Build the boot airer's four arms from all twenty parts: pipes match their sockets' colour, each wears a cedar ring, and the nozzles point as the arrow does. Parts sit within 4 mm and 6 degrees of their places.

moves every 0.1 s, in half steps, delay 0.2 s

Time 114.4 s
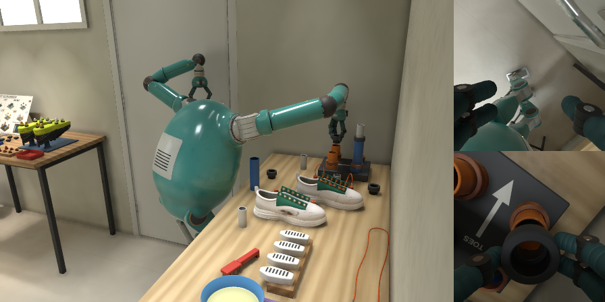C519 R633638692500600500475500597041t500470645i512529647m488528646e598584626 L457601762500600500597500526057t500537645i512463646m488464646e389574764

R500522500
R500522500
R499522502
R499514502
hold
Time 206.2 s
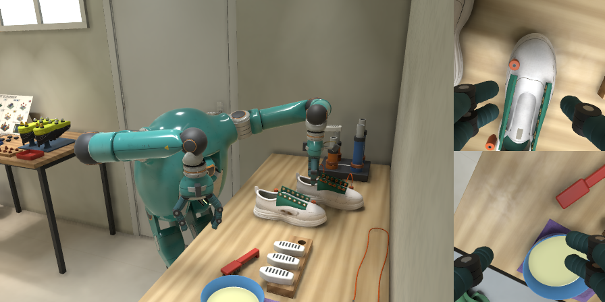C519 R476628469501600500598499520064t500459646i512540647m488540647e404577489 L572633554500600501477501403055t500537645i512465646m488465646e588586625

L458526405500508500500
L460530406500508500500
L459534408497508501500
L459540408497508501500
L460542410498508499500
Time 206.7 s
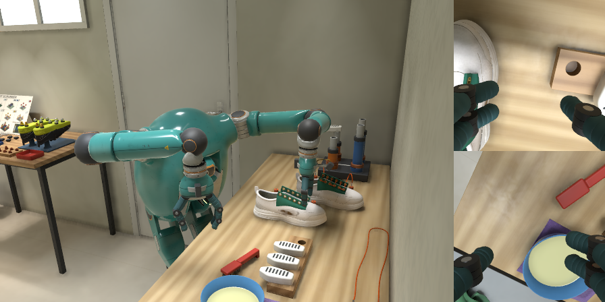C519 R476628469501600500598500520064t500459646i512540647m488540647e404577489 L560639527500600502469502405055t500537645i512465646m488465646e582592597

L460542413498508499500
L463542417498508499500
L473538436498506499500
L483530459
L493516483497502501500
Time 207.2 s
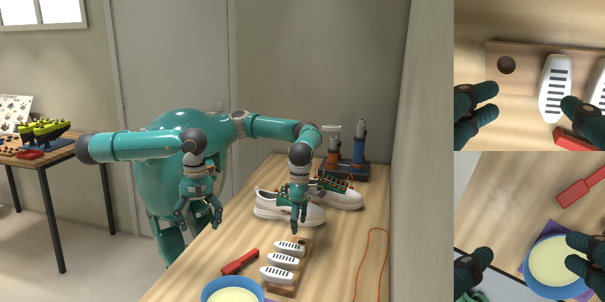C519 R476628469501600500598500520064t500459646i512540647m488540647e404577489 L549650503501600501462501407055t500537645i512465646m488465646e567598574

L497506496
hold
hold
L500522500t500497500i500502500m500503500
L499544502500502500500
